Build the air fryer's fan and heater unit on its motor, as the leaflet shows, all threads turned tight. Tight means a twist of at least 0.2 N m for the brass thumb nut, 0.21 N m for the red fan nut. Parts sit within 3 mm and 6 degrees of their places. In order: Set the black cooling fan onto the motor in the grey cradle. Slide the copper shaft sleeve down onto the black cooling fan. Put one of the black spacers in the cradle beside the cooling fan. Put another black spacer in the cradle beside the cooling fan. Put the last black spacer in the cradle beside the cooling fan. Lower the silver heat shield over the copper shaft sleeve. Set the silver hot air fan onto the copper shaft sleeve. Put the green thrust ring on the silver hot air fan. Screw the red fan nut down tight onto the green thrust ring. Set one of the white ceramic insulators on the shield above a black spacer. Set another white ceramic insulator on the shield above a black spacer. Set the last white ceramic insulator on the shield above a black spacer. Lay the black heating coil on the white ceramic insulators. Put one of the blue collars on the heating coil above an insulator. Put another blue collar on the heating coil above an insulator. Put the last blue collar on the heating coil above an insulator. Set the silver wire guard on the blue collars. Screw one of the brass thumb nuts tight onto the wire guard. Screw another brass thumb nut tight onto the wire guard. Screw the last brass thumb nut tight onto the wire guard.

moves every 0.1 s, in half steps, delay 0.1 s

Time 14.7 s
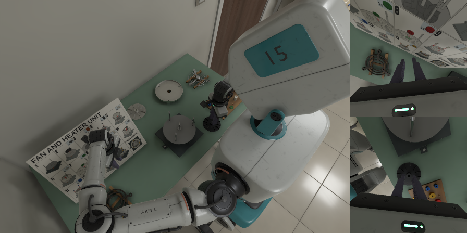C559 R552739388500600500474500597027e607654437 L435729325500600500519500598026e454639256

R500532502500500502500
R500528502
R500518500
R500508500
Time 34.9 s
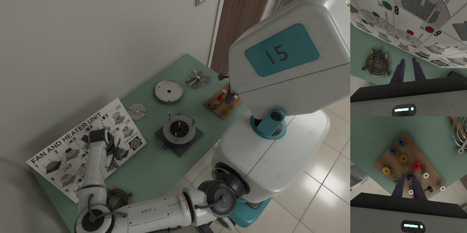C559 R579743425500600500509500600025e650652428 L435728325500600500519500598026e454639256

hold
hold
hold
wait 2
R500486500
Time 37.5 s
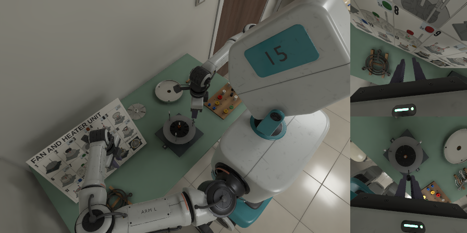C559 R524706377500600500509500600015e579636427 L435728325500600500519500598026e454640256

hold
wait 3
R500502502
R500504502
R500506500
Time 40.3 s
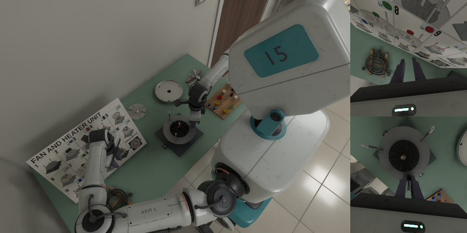C559 R524730377500600500509500600018e577649428 L435728325500600500519500598026e454640256

hold
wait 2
R500484500
R500466500
R500436500
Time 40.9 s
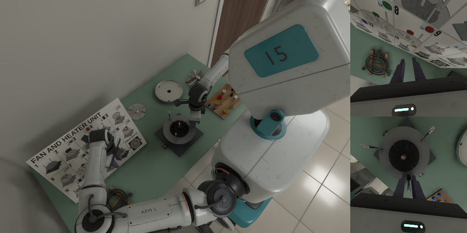C559 R524728377500600500509500600021e578647428 L435728325500600500519500598026e454640256

R500414500500500500504e506448499
R502412502
R509426507
R529456527500502498500
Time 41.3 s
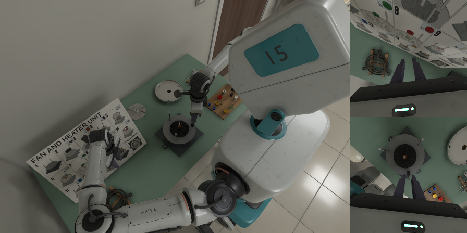C559 R524712377499600500509500600021e579639428 L435728325500600500519500598026e454639256

R551486547500506498500
R569512565500508500500
R581532576500510500500
R585540579500510500500
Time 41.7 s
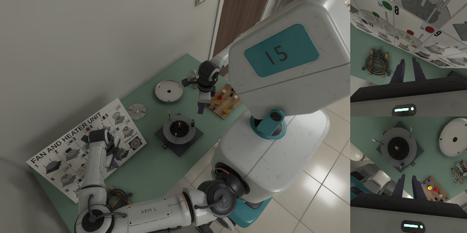C559 R537709389499600500514500599025e600639435 L435729325500600500519500598026e454640256

R585542577500510498500
R583540578500510498500e617522500
R585542579502510498500e620516489
R585540579502510500500
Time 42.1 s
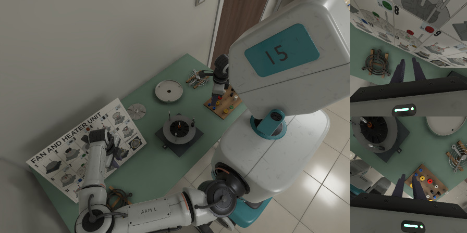C559 R553717404500600500520500598025e621644437 L435728325500600500519500598026e454639256

R583540578500510500500
R585540577500510498500
R583540578502512498500
R574538569502510500500
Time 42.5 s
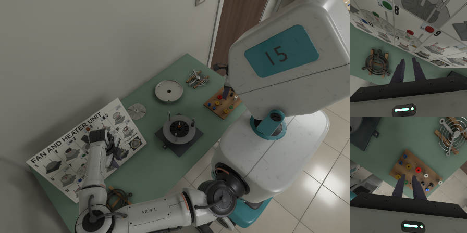C559 R574727424500600499529501596025e651649428 L435728325500600500519500598026e454640256

R560534556502508500500
R540526538
R522518522500502498500
R509510509
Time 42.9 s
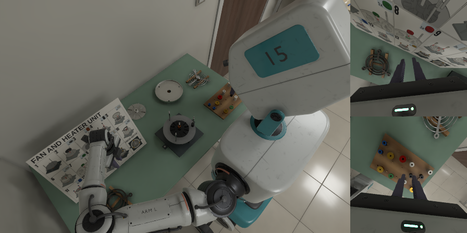C559 R585734435500600500534500594025e658651423 L435728325500600500519500598026e454640256

R502506504
hold
hold
hold
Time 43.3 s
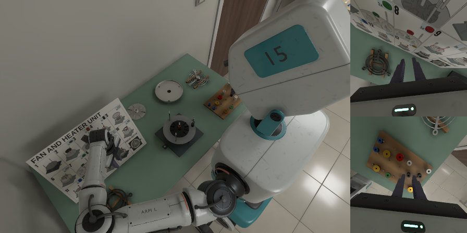C559 R587735436500600500534500594025e659651423 L435728325500600500519500598026e454640256

R498516500
R498532500
R500534500
R500528500
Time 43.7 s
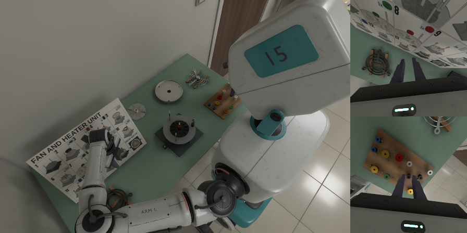C559 R586740436500600500534500594025e658651424 L435728325500600500519500598026e454640256

R500520500
R500510500
hold
hold
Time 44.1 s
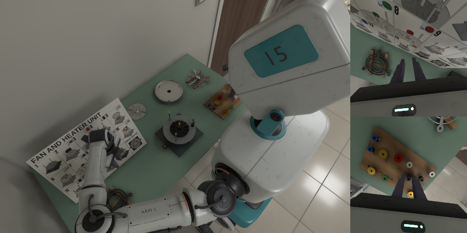C559 R586743436500600500534500594025e657652425 L435728325500600500519500598026e454640256

R500500500500500502475
hold
hold
hold
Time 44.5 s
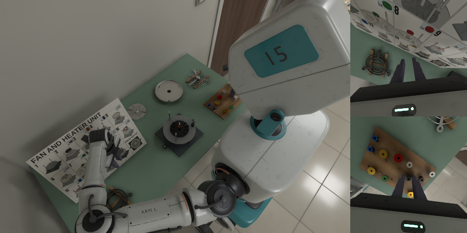C559 R586743436500600500534500594024e657652424 L435728325500600500519500598026e454640256

hold
hold
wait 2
R500486498
R493470495
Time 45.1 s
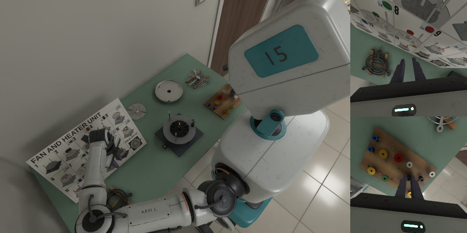C559 R586743436500600500534500594014e657652424 L435728325500600500519500598026e454640256

R468460483e480488516
R438454468
R417456457
R406460448
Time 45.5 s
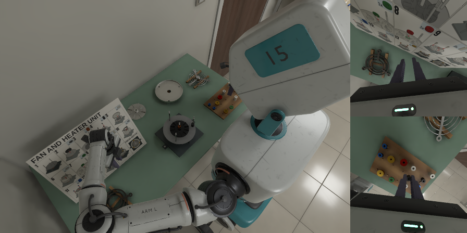C559 R577734431500600500534500594014e648650429 L435728325500600500519500598026e454640256

R400462446
R398462447
R400462444e386480522
R400462444
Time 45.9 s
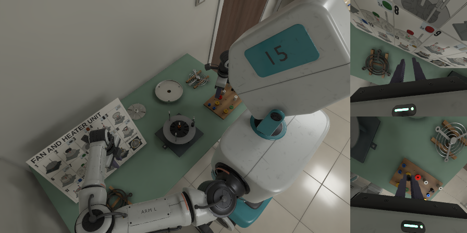C559 R555725419500600500534500594014e624647436 L435728325500600500519500598026e454640256

R400462446
R400462446
R400464446
R400462446
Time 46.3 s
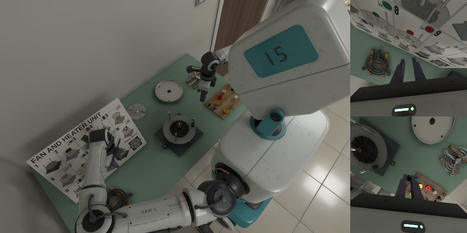C559 R535718408500600500534500594014e604644436 L435728325500600500519500598026e454640256

R400462446e394476465
R400462446
R402464446
R406466450
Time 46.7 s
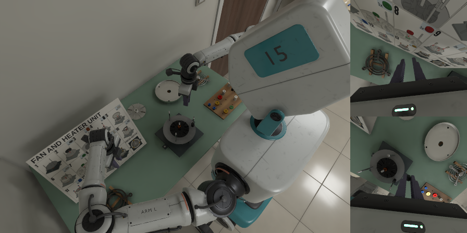C559 R513709396500600500534500594014e580639428 L435728325500600500519500598026e454640256

R423476458
R444488468
R468504483
R485516496
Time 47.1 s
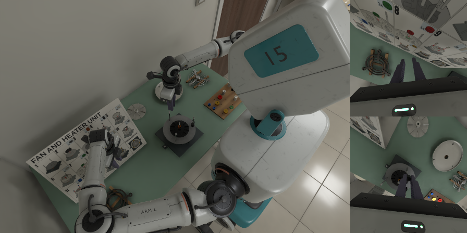C559 R495704385500600500534500594014e563637416 L435729325500600500519500598026e454640256

R496516500
R498508500
R500504500
hold
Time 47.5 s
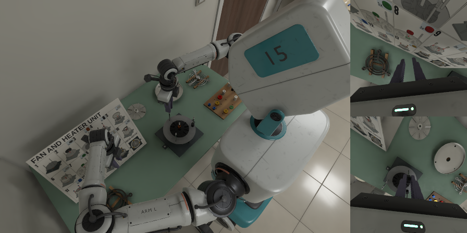C559 R494706385500600500534500594014e562639416 L435728325500600500519500598026e454640256

hold
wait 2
R500502500
R500506500
R500508500
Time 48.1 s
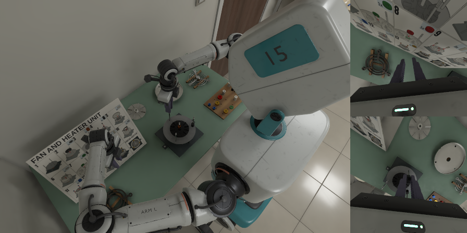C559 R494707385500600500534500594014e562639416 L435728325500600500519500598026e454640256

R500508500
R500508500
R500506500
hold
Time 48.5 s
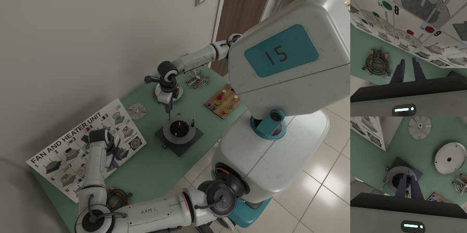C559 R494709385499600500534500594014e562640416 L435728325500600500519500598026e454640256

hold
hold
R500516500
R500532502
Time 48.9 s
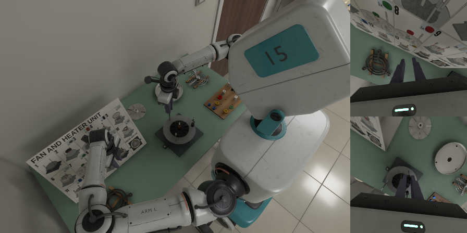C559 R494709385499600500534500594014e562640416 L435728325500600500519500598026e454640256

R500548500
R500558500
R500564500
R500560500
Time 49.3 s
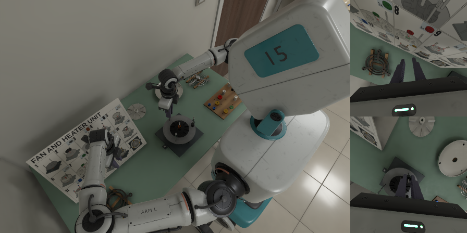C559 R494721385500600500534500594014e562645417 L435728325500600500519500598026e454640256

R500546500
R500530500
R500516500
R500508500500500500510
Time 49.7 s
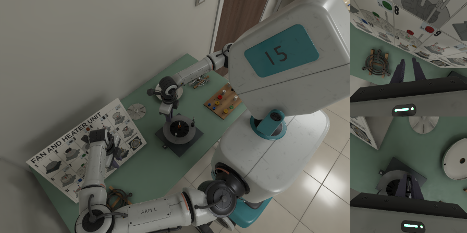C559 R494730385500600500534500594014e561650416 L435728325500600500519500598026e454640256

R500502500500500500507
hold
hold
hold
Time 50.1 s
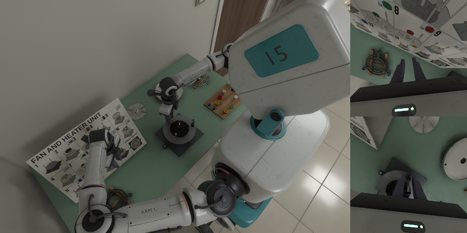C559 R494730385500600500534500594021e561651416 L435728325500600500519500598026e454640256

hold
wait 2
R500486500
R500466500
R500436500
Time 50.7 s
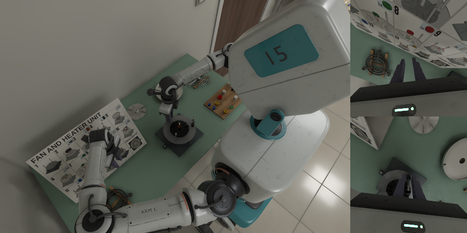C559 R494727385500600500534500594021e562649417 L435728325500600500519500598026e454640256

R500414500500502500504
R502412502
R511424505500500500500
R532454521
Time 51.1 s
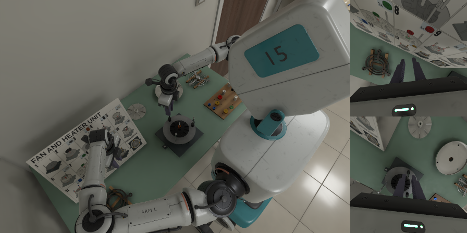C559 R495708386499600500535500594025e563640417 L435729325500600500519500598026e454640256

R556486536
R578510550
R593524560
R599530564e604508551
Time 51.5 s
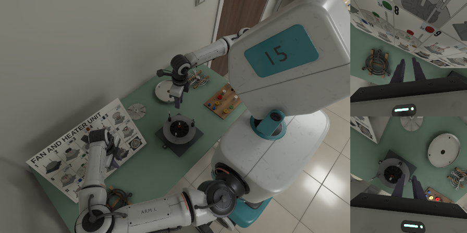C559 R508708394499600500535500594025e574639425 L435729325500600500519500598026e454640256

R601532564
R599532562
R601532562
R599530564
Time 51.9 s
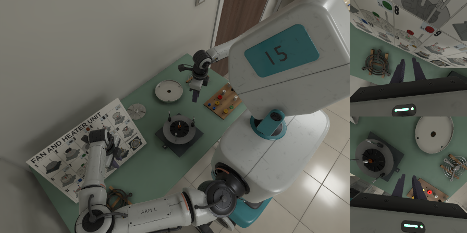C559 R533716411499600500535501594025e605643436 L435729325500600500519500598026e454640256

R599530564
R599530564
R599530564e605508485
R599530562
